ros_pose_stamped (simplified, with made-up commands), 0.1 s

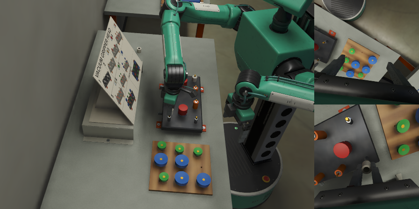R 565 117 108, 0 0 -100, 52 85 0, 22. L 425 382 264, 0 0 -100, 0 100 0, 110. Base. Camera 945 1016 1151, -23 -65 -72, -96 28 5
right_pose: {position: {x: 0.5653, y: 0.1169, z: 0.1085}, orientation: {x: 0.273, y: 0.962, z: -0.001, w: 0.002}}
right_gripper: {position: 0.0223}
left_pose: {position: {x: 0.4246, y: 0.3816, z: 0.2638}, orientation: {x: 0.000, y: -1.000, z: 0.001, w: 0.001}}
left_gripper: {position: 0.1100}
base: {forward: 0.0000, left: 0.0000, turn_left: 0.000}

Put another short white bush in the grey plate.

right_pose: {position: {x: 0.5658, y: 0.1171, z: 0.1035}, orientation: {x: 0.273, y: 0.962, z: -0.001, w: 0.001}}
right_gripper: {position: 0.0139}
left_pose: {position: {x: 0.4245, y: 0.3816, z: 0.2638}, orientation: {x: 0.000, y: -1.000, z: 0.000, w: 0.000}}
base: {forward: 0.0000, left: -0.0001, turn_left: 0.000}
